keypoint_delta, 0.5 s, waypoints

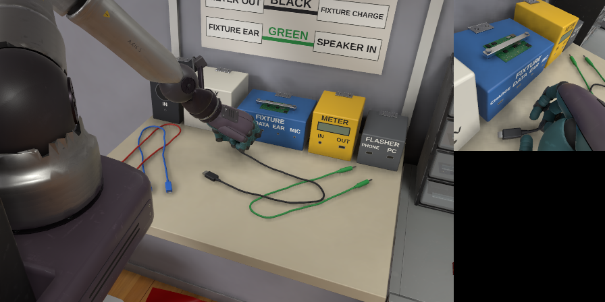R 29 558 878, 2 93 36, 100 0 -8, 11, tips 18 28 106, 17 66 107, 6 43 74, -10 40 66, -21 39 60. Base. Camera 579, 1 55 83, 100 -1 0

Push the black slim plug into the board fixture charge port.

R513505508480500492470500508t500500500i500499500m500500500l500500500
